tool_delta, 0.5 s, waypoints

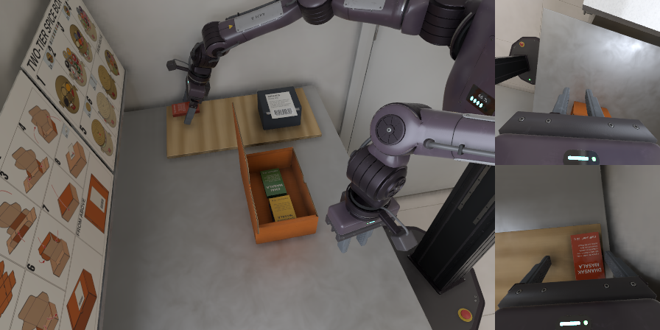R -240 763 921, -42 91 -7, -15 0 99, 105. L 169 621 338, 0 100 0, -94 0 -34, 30. Base. Camera 1653, -4 75 66, 100 5 0

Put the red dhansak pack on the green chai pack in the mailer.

R500500500499500501461 L501500500 B500501500
